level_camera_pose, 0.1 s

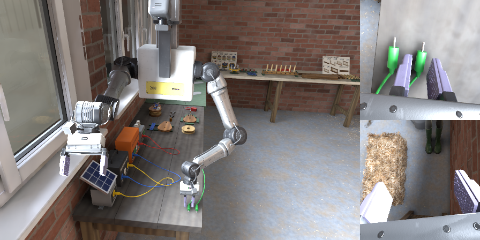R -257 428 573, 5 71 -70, -100 -1 -8, 94. L 71 894 950, -1 92 -38, -100 0 4, 26. Base. Camera 919, 1 42 91, 100 -3 0
R436607393505571430400499492094 L518723488499592462400500504026 B500500500

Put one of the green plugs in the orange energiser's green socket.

L518725487498592461400500504026
